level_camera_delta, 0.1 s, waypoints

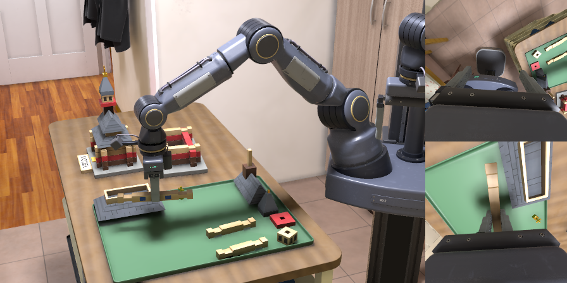R -155 739 1290, 0 100 0, -10 0 100, 18. L 409 519 1145, 0 100 0, -97 0 25, 110. Base. Camera 838, -1 42 91, 100 1 0

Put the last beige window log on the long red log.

R507485547500519500490 L500500500500500500500 B500500500
